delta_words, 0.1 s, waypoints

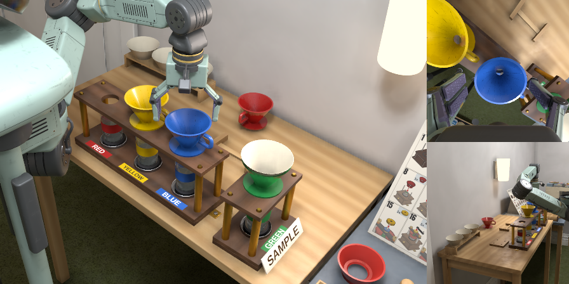R -22 666 919, 0 100 0, 100 0 -4, 115. Base. Camera 906, 4 62 78, 100 -6 0

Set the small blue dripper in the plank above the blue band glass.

R left 86 up 17 away 76 tipaway 0 open 5 B500500500
